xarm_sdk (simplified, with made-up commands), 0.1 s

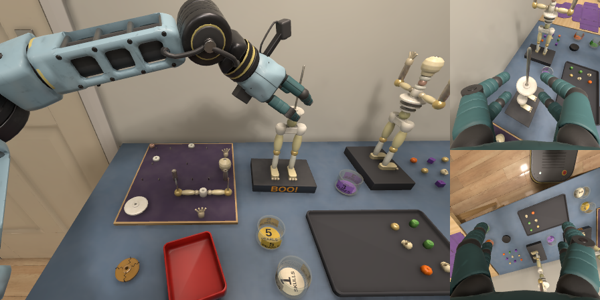R 381 -281 298, 0 0 -100, 0 100 0, 112, tips 19 -66 131, 19 66 131, -19 66 131, -19 -66 131. L 558 44 216, 55 -56 -62, -71 -70 0, 46, tips 19 31 131, 19 -31 131, -19 -31 131, -19 31 131. Base. Head 20 37. Camera 135 28 403, 75 27 -61, 34 -94 0
right.set_servo_cartesian([381.0, -281.5, 297.9, 179.9, -0.1, 180.0])
right.set_gripper_position(850)
right.move_thumb(18.6, -65.9, 131.1)
right.move_index(18.6, 65.7, 131.2)
right.move_middle(-18.6, 65.7, 131.2)
right.move_ring(-18.6, -65.7, 131.2)
left.set_servo_cartesian([557.6, 44.1, 215.8, -179.8, -52.0, -45.5])
left.set_gripper_position(353)
left.move_thumb(18.6, 31.4, 131.2)
left.move_index(18.6, -31.2, 131.2)
left.move_middle(-18.6, -31.4, 131.2)
left.move_ring(-18.6, 31.0, 130.9)
base.move(0.0, 0.0, 0.0)
head.move(19.8, 37.2)

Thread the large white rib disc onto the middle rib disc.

right.set_servo_cartesian([381.0, -280.9, 298.0, 180.0, -0.1, 180.0])
left.set_servo_cartesian([525.4, 86.9, 194.3, -179.9, -52.0, -49.5])
left.set_gripper_position(428)
left.move_thumb(18.6, 36.4, 131.2)
left.move_index(18.6, -36.2, 131.2)
left.move_middle(-18.6, -36.4, 131.2)
left.move_ring(-18.6, 37.0, 130.9)
base.move(0.0, -0.1, 0.0)
